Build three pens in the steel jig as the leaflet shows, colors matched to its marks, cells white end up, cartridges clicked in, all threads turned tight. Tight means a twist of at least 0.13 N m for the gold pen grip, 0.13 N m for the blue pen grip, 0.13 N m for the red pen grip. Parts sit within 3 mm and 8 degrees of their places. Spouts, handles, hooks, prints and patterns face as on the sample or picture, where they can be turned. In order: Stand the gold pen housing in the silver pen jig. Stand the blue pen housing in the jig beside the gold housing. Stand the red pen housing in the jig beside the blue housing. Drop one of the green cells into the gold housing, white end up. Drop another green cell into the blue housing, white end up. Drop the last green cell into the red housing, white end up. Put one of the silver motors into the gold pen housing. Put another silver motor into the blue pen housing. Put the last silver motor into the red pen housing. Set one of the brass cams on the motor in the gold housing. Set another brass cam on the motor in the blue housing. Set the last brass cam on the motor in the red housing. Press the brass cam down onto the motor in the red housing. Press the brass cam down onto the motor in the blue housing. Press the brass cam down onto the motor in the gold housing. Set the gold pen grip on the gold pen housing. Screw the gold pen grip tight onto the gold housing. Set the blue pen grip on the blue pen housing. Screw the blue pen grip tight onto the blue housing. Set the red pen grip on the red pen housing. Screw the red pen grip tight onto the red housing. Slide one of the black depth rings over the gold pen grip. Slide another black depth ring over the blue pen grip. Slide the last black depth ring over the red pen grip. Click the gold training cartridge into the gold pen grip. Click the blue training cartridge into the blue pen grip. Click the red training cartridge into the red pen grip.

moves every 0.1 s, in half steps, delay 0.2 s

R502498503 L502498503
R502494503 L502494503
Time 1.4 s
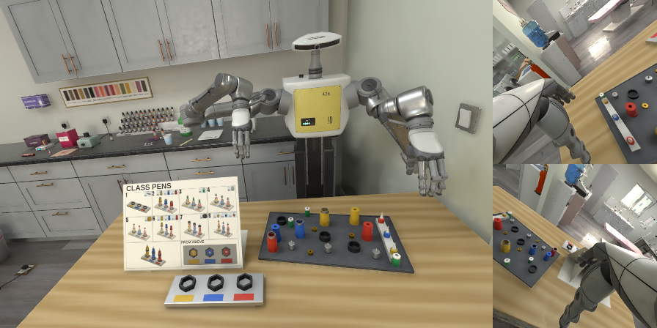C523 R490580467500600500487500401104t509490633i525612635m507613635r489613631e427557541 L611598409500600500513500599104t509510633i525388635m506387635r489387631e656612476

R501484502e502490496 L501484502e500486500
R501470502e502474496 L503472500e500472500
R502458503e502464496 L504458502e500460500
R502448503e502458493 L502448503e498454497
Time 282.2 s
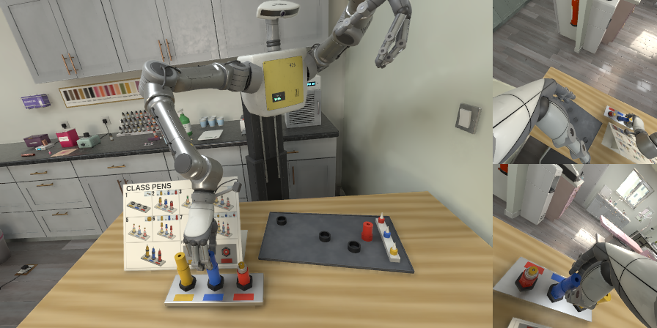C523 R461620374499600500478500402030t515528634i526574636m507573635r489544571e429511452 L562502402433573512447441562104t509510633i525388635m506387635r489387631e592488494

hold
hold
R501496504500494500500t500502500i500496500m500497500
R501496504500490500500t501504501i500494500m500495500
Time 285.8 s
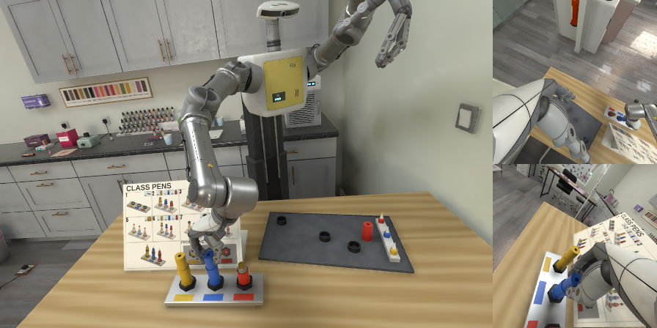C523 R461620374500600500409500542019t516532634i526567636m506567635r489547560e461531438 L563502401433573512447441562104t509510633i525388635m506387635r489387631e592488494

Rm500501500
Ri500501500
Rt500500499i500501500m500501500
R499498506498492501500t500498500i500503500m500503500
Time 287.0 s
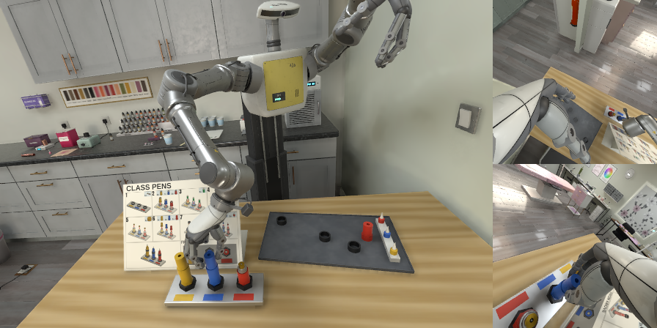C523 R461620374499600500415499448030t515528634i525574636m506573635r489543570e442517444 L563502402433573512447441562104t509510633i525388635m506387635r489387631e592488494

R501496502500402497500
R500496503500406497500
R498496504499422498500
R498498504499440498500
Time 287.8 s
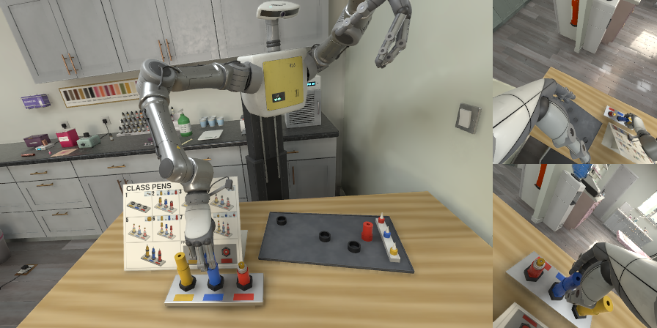C523 R461621375499600501510501401030t515528634i525574636m506573635r489543571e427510454 L563502401433573512447441562104t509510633i525388635m506387635r489387631e591488494

R501496504499500498500
hold
R502498506t500502500i500498500
R502498506500494500500t501505500i500494500m501496501
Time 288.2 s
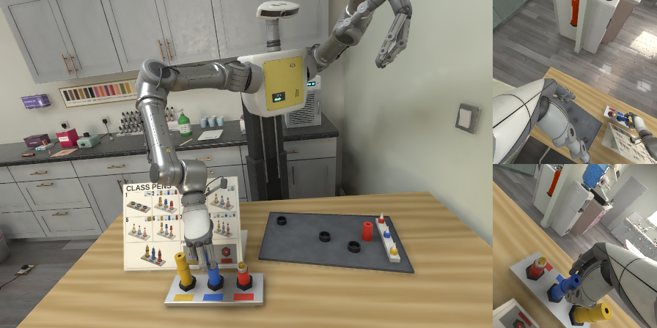C523 R461620374500600500514500401030t515528634i525574636m506573635r489543571e426510454 L563502401433573512447441562104t509510633i525388635m506387635r489387631e591488494

R502498506500490500500
R501496504500492500500t501505500i500494500m500495500
Rt500499500i500499500m500494500
Rm500494500
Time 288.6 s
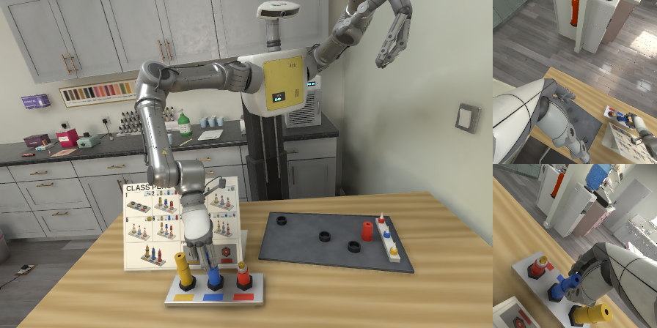C523 R460620374499600500519500402023t515531635i526569636m507570636r489543571e425511455 L563502401433573512447441562104t509510633i525388635m506387635r489387631e591488494

Rt501509498i499494498m500497498
Rt503525492i498488496m499493495r500500498
R502498506500502500500t504531489i498485495m499490494r500500497
R503498508500508500500t503529490m499489495r500500497
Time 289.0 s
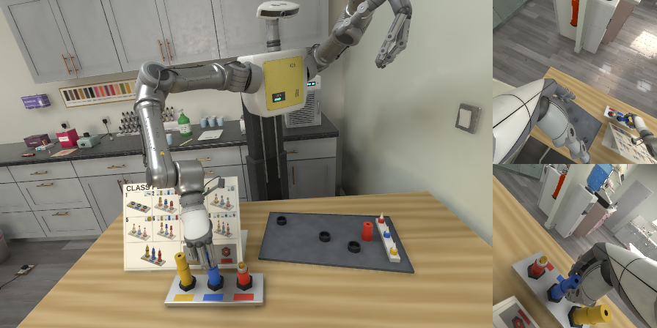C523 R461620374500600500520500402021t515531634i525568636m507567635r489543570e425511455 L563502401433573512447441562104t509510633i525388635m506387635r489387631e591488494

R503498508500518500500t503528490i498484495m500488495r500500497
R505498506500532500500t503528490r500500497
R504498505500546500500t503531488i497482494m499486494r500500497e522502483
R502498503498556501500t504535485i496481493m499485493r500501497
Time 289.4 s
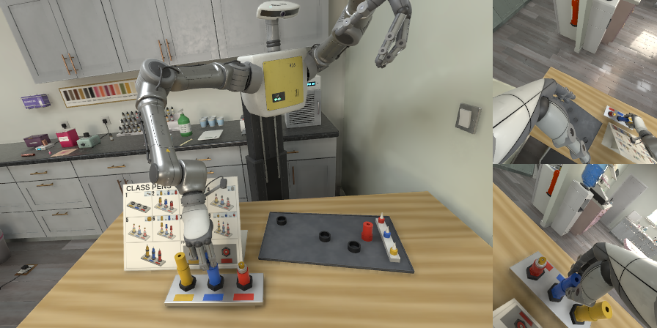C523 R461621374500600500507500400019t516532634i527568636m507567635r489544566e428509453 L563502402433573512447441562104t509510633i525388635m506387635r489387631e591488494

R502498503500560503500t504537483i496480492m499484492r500501497
R502498503500544503500t504537484m499484493r500501497
Rt504537484
Rt504537484i496479492r500501498
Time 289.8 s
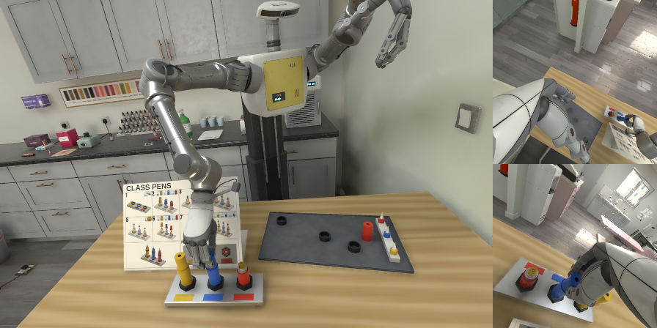C523 R461621374500600500469500405018t516533634i526568636m506567635r489545562e431510451 L563502401433573512447441562104t509510633i525388635m506387635r489387631e591488494

Rt504537484
R501498504500502500500t504537484r500502499
R501498504500522500500t504537484
R502498503500550500500t504537484
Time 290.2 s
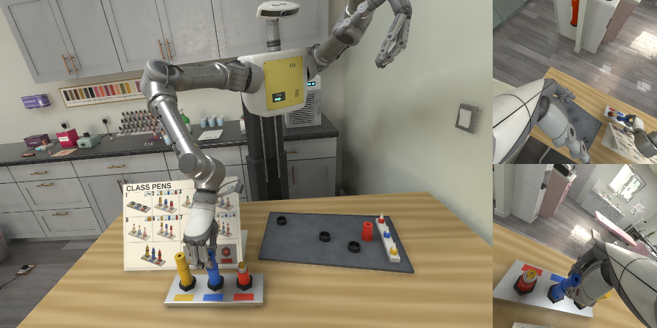C523 R461621374500600500466500406018t516533634i526568636m506566635r489546560e431510451 L563502402433573512447441562104t509510633i525388635m506387635r489387631e591488494

R501498502500566500500t504537484
R502498503500570500500t504537484
R502498503501552502500t504537484
R501498504501524502500t504537484
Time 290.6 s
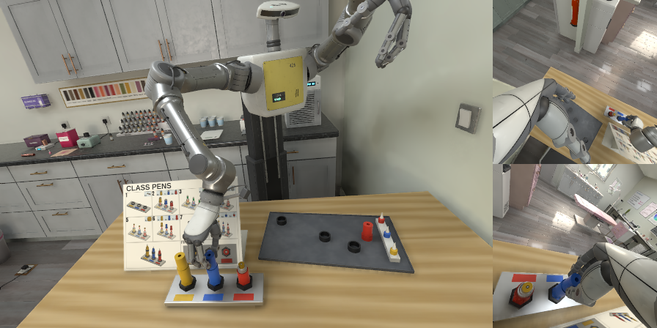C523 R461621374501600500432500426018t516533634i526568636m506566635r489547560e437513447 L563502401433573512447441562104t509510633i525388635m506387635r489387631e591488494

Rt504537484m500485493
Rt503537484
Rt503537484
R501498502500518500500t503537484
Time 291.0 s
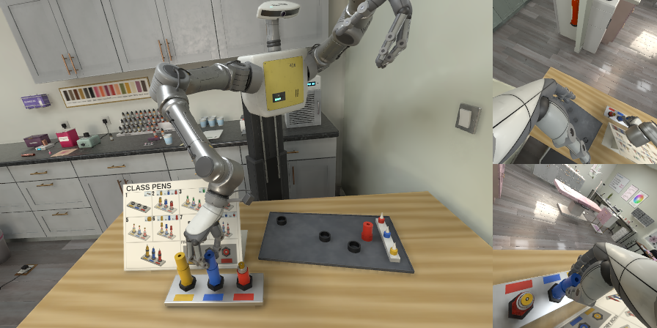C523 R461621374500600500425500434018t516533634i526568636m506566635r489547560e439514446 L563502401433573512447441562104t509510633i525388635m506387635r489387631e591488494

R501498502500542500500t503537484
R502498503500540500500t503537484
R502498503498522501500t503537484
Rt503537484
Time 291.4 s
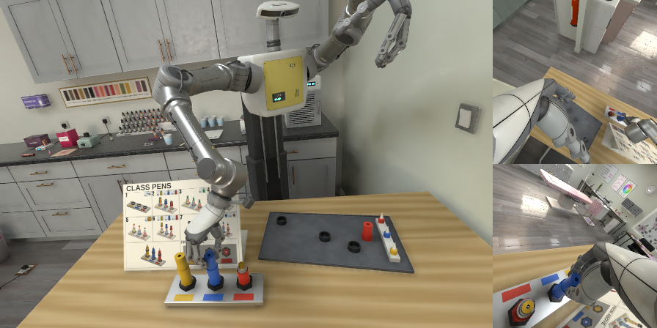C523 R461621374500600500413500450018t516533634i527567636m506567635r489547560e443516444 L563502402433573512447441562104t509510633i525388635m506387635r489387631e591488494

R500498503500502500500t503537484
Rt503537484
Rt503537484
Rt503537484
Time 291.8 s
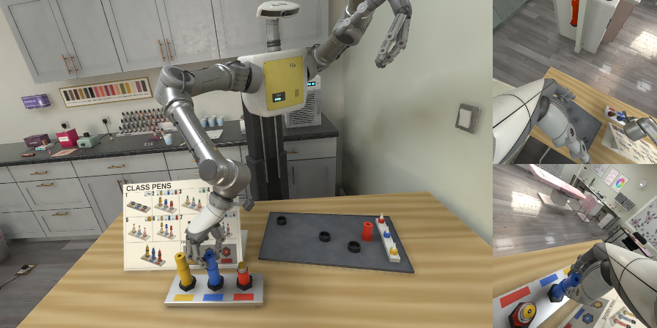C523 R461621374500600500412500452018t516533634i527567636m506566635r489547560e443516443 L563502402433573512447441562104t509510633i525388635m506387635r489387631e591488494

R500498503500520500500t503537484e526510488
R500498503500544500500t503537483
R501498502500544500500t503537484i495479491
Rt503537483
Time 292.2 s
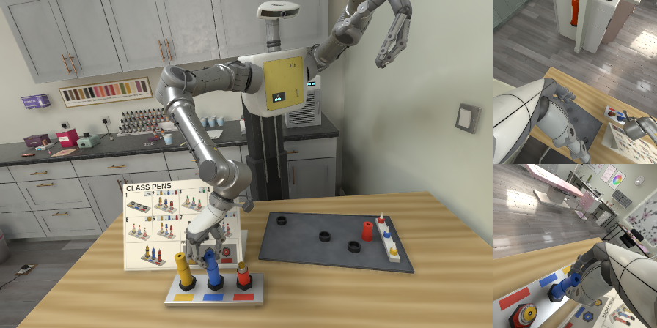C523 R461621374500600500407500464018t516532634i527567636m506566635r489547560e446517442 L563502402432573512447441561104t509510633i525388635m506387635r489387631e591488494

Rt503537483
Rt503537483
Rt503537483
Rt503537483e505516496
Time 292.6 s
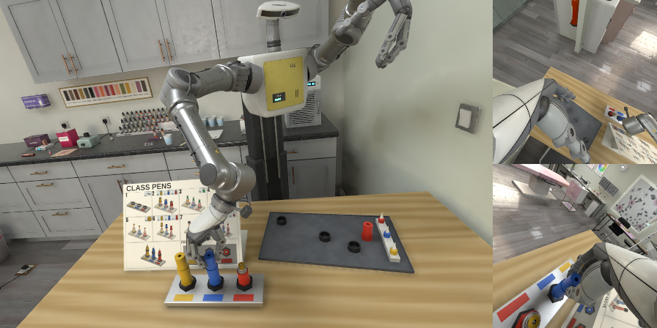C523 R461621374500600500404500471018t516533634i527567636m506566635r489547560e448518441 L563502401433573512447441562104t509510633i525388635m506387635r489387631e591488494

Rt503537484e498528504
Rt503537484e492536503
R500498503500506500500t503537484i495478491e492540503
Rt503537484e495534504 Le493496500
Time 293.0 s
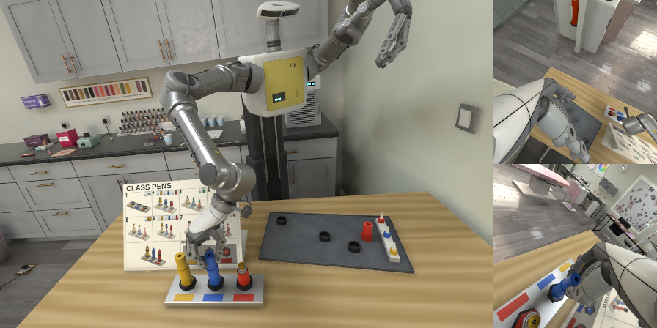C523 R461621374500600500404500471018t516533634i527567636m506566635r489547560e445521442 L563502401433573512447441562104t509510633i525388635m506387635r489387631e591488494

Rt503537484
Rt503537484
Rt503537484m500486494
Rt503537484
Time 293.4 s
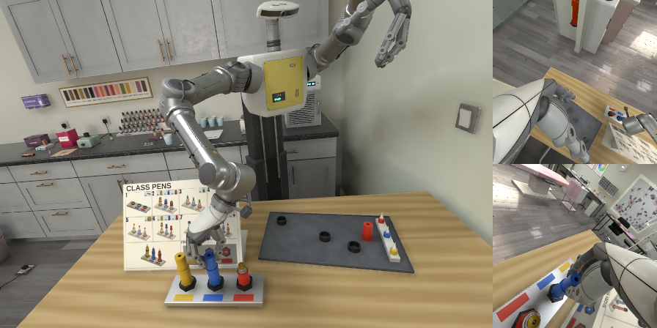C523 R461621374500600500404500472018t516533634i528567636m506566635r489547560e443524443 L563502402433573512447441562104t509510633i525388635m506387635r489387631e592488494

R500498503t503537484
Rt501527490i496484494m500490496
Rt500508498i498495499m500497499
Rt500499500i500501500m499500500
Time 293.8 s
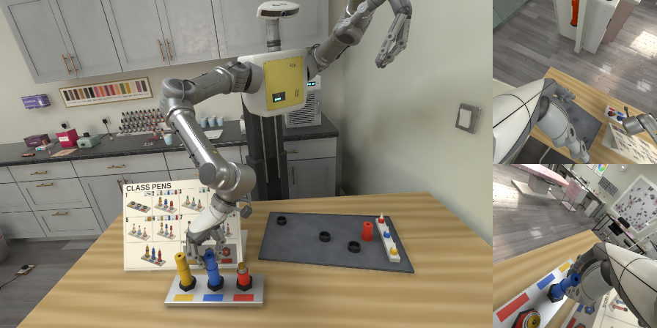C523 R461621374500600500404500472018t516532634i528567636m507566635r489547560e443524443 L563502402433573512447441562104t509510633i525388635m506387635r489387631e592488494

Rm500501500
Ri500501500m500501500
Rt500501500i500501500m500501500
Rt500498500i500504500m500504500
Rt499495500i499508500m500508500r500498504
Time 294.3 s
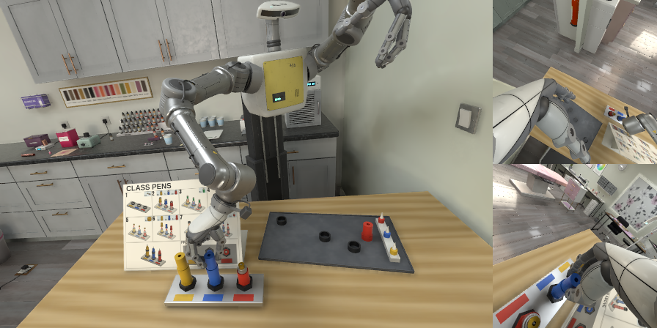C523 R461621374500600500404500473023t515530634i528569636m506568635r489547560e444524443 L563502401433573512447441562104t509510633i525388635m506387635r489387631e592488494

Rt499491499i498509500m500510500r500499505
Rt499491499i498510499m500511500r500499506
Rt499494500i499506500r500499506
Rm501503500
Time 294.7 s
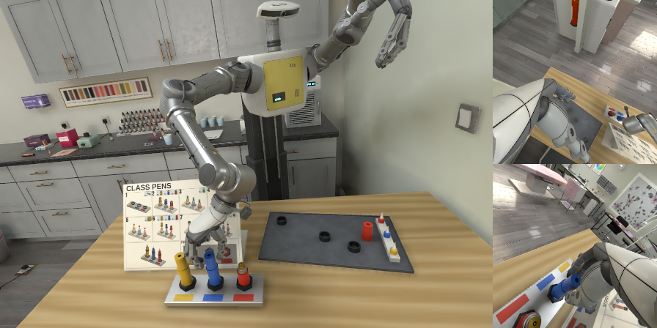C523 R461621374500600500404500474041t514522634i527578636m506579635r489546565e444524443 L563502401433573512447441562104t509510633i525388635m506387635r489387631e592488494

Ri499501500r500498504
Rt500501500
R501492504
R501476504
R506458505
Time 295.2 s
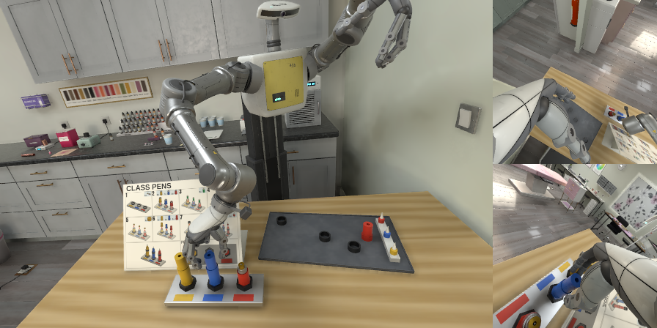C523 R461621374500600500404500474047t513519634i525582635m507582635r489543571e444524443 L563502401433573512447441562104t509510633i525388635m506387635r489387631e592488494

R524440509500494500500
R551436517500488500500
R579454525500478500500
R599482531501470502500
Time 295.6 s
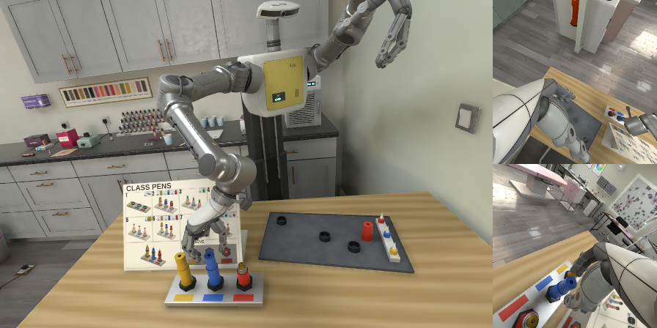C523 R464612375500600500404500471046t513520634i525582635m507582635r489543571e442518444 L562502401433573512447441562104t509510633i525388635m506387635r489387631e592488494

R610502532501468502500
R610510532500468500500
R611514534500466500500
R608514533500466500500
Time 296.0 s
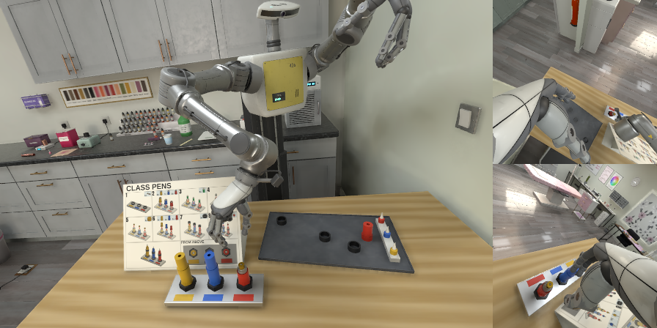C523 R485609381499600500412500452046t513520634i525582635m507582635r489543571e449517441 L563502402433573512447441562104t509510633i525388635m506387635r489387631e592488494

R608514533500468500500
R608514533502468499500
R608514533500468497500
R608514533499466498500
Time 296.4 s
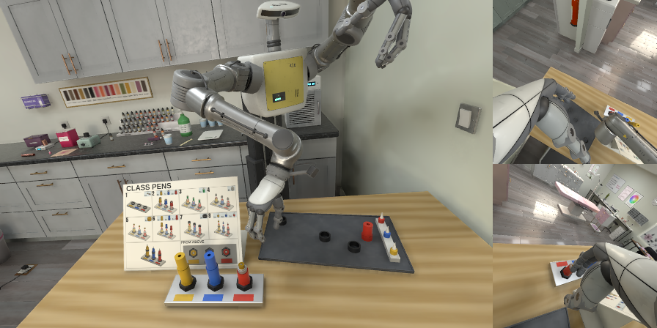C523 R507612387499600500427499432046t513520634i525582635m507582635r489543571e460520437 L563502401433573512447441562104t509510633i525388635m506387635r489387631e592488494

R607514532500466500500
R610514532500468500500
R611514534499468498500
R608514533499468498500
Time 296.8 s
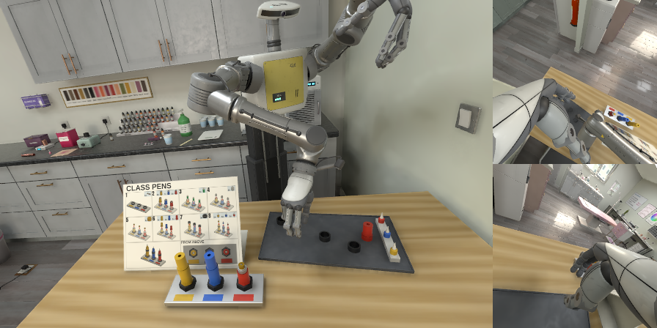C523 R533616394499600500448500415046t513520634i525582635m507582635r489543571e473523435 L563502401433573512447441562104t509510633i525388635m506387635r489387631e591488494

R608514533500466500500
R608512533500466500500
R608512533499466498500
R605516533499468498500
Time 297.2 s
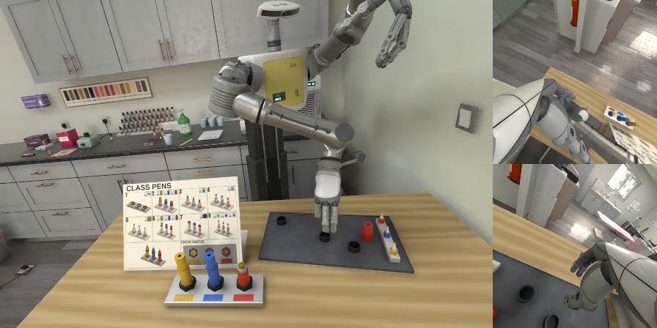C523 R553619399499600500467500406046t513520634i525582635m507582635r489543571e488527435 L563502401433573512447441562104t509510633i525388635m506387635r489387631e591488494

R599522531499470498500
R585526526499474498500
R556530518500482497500
R528528511
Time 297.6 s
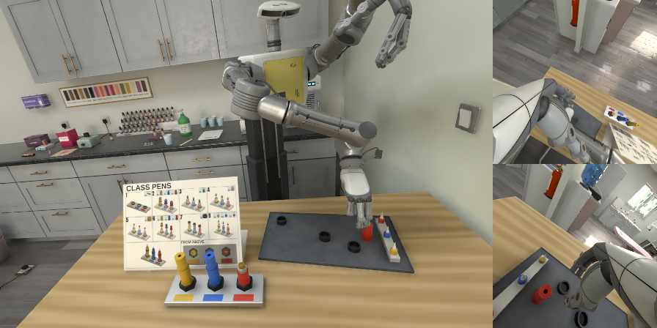C523 R575623405499600500489500401046t513520634i525582635m507582635r489543571e503531437 L563502402433573512447441562104t509510633i525388635m506387635r489387631e591488494

R506516505499498498500
hold
R500496503500500500500
R500496503
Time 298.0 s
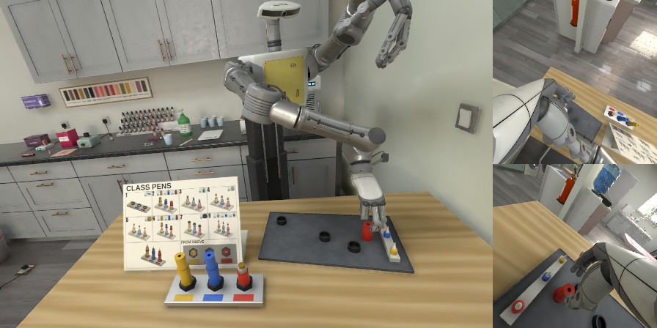C523 R581628407500600500495500400046t513520634i525582635m507582635r489543571e506534438 L563502401433573512447441562104t509510633i525388635m506387635r489387631e591488494

hold
R499502506t500502500i500498500m500498500
R497516512t501505500i500496500m500495500
R496528518i500496500
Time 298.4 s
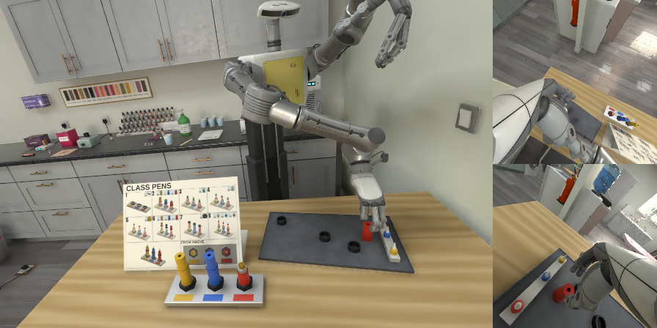C523 R581628407500600500495500400046t513520634i525582635m507582635r489543571e506534438 L563502402433573512447441562104t509510633i525388635m506387635r489387631e591488494

R496532515t501505500i500496500m500495500
R499528508t501504500i500496500m500495500
R499520506t501504500i500496500m500495500
R501508504t501504500i500496500m500495500
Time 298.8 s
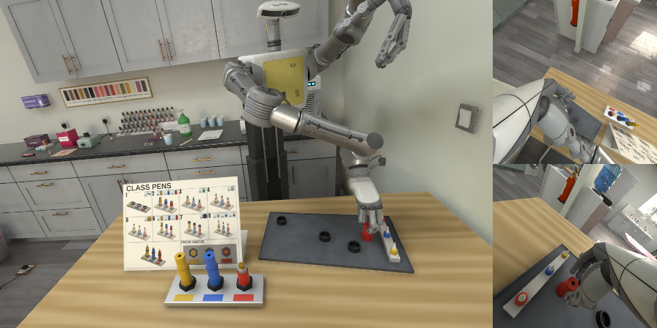C523 R580635409500600500495500400034t515526634i525576635m507575635r489543571e507538439 L563502401433573512447441562104t509510633i525388635m506387635r489387631e591488494

R500502503t501504500i500496500m500495500
Rt501504500i500496500m500495500
Rt501504500i500496500m500495500
Rt500499500i500496500m499500500
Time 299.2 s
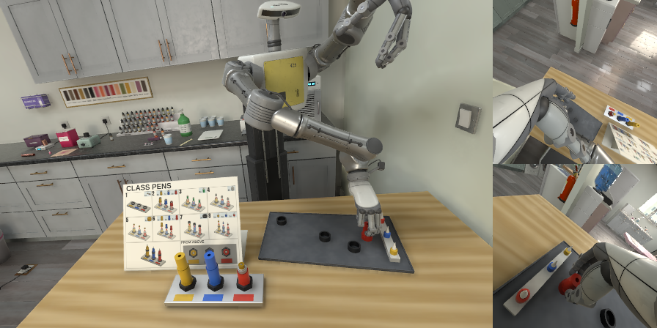C523 R580637409500600500495500400025t515530634i525572635m507570635r489543571e507539439 L563502401433573512447441562104t509510633i525388635m506387635r489387631e591488494

Ri500495500
Rt500503499i501500500m500498499
Rt501513497i500498499m500494498r500501499
Rt502519495i499495498m500491497r500500497
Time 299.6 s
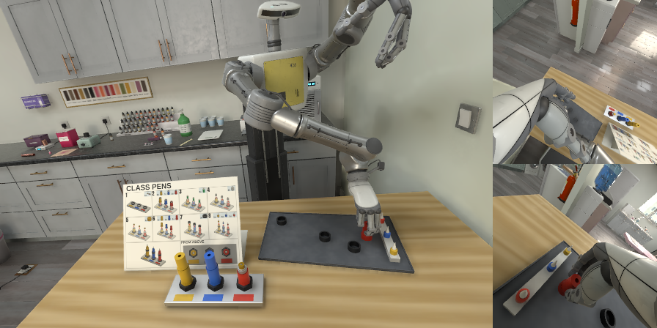C523 R580636409500600500495500400024t515528635i526568636m506569636r489543571e507539439 L563502402433573512447441562104t509510633i525388635m506387635r489387631e591488494

Rt501515496m500493497r500500497
Rt501515496i499493498m500492497r500500497
Rt501515496m500491497r500500497
R500494503t501516496r500500497
